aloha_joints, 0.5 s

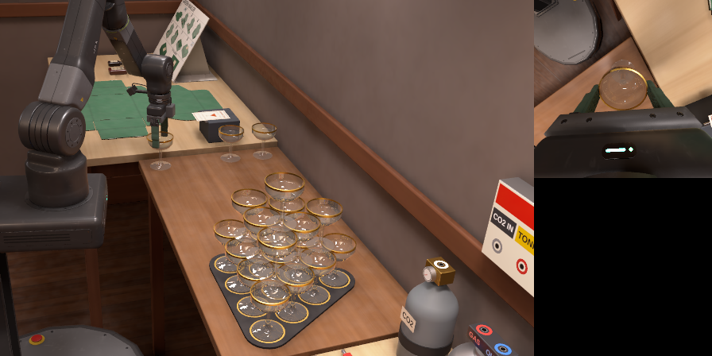R joints -63 43 99 0 39 81, 320 361 97, 0 0 -100, 30 95 0, 82. Torso joints 484. Base. Camera 288 -1489 908, 18 87 -45, 98 -17 6
[-1.095, 0.746, 1.726, -0.004, 0.672, 1.407, 0.74, 0.484, 0.000, 0.000, 0.000]

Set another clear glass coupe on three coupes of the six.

[-0.994, 0.589, 1.759, 0.005, 0.793, 1.276, 0.71, 0.483, 0.000, 0.000, 0.000]
